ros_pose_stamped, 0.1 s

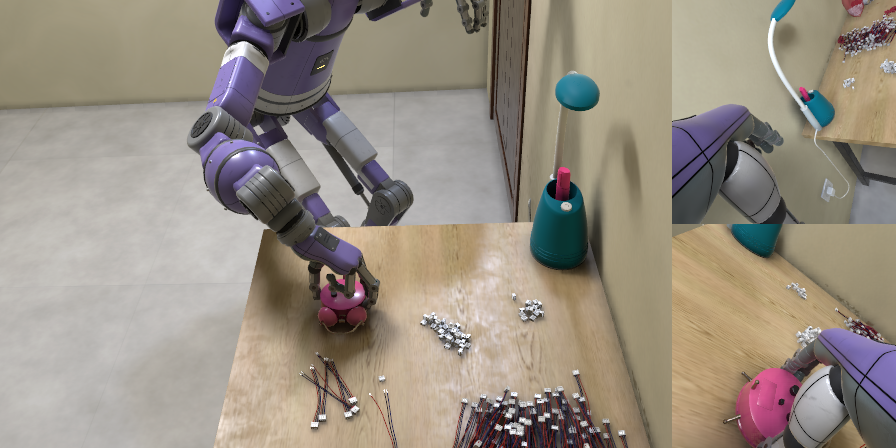R 630 -464 28, 4 -6 -100, 82 57 0, 73, tips 16 6 125, 23 96 127, 6 91 125, -10 40 64. L 454 -15 313, 0 0 -100, -100 0 0, 96, tips 15 12 123, 21 -106 124, 4 -106 125, -13 -107 122. Camera 1414 -1057 913, -64 49 -60, 65 75 -9
right_pose: {position: {x: 0.6301, y: -0.4639, z: 0.0282}, orientation: {x: 0.465, y: 0.885, z: -0.017, w: 0.030}}
right_gripper: {position: 0.0729}
right_thumb: {thumb_x: 0.0156, thumb_y: 0.0060, thumb_z: 0.1249}
right_index: {index_x: 0.0232, index_y: 0.0965, index_z: 0.1271}
right_middle: {middle_x: 0.0064, middle_y: 0.0913, middle_z: 0.1255}
right_ring: {ring_x: -0.0101, ring_y: 0.0402, ring_z: 0.0638}
left_pose: {position: {x: 0.4542, y: -0.0147, z: 0.3130}, orientation: {x: 0.708, y: -0.706, z: 0.000, w: 0.000}}
left_gripper: {position: 0.0960}
left_thumb: {thumb_x: 0.0151, thumb_y: 0.0120, thumb_z: 0.1231}
left_index: {index_x: 0.0211, index_y: -0.1057, index_z: 0.1242}
left_middle: {middle_x: 0.0040, middle_y: -0.1062, middle_z: 0.1253}
left_ring: {ring_x: -0.0125, ring_y: -0.1069, ring_z: 0.1216}

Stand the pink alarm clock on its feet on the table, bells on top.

right_pose: {position: {x: 0.6302, y: -0.4639, z: 0.0292}, orientation: {x: 0.465, y: 0.885, z: -0.017, w: 0.030}}
right_gripper: {position: 0.0563}
right_thumb: {thumb_x: 0.0169, thumb_y: 0.0388, thumb_z: 0.1203}
right_index: {index_x: 0.0225, index_y: 0.0848, index_z: 0.1285}
right_middle: {middle_x: 0.0059, middle_y: 0.0703, middle_z: 0.1220}
right_ring: {ring_x: -0.0101, ring_y: 0.0402, ring_z: 0.0610}
left_pose: {position: {x: 0.4544, y: -0.0148, z: 0.3129}, orientation: {x: 0.708, y: -0.706, z: 0.000, w: 0.000}}
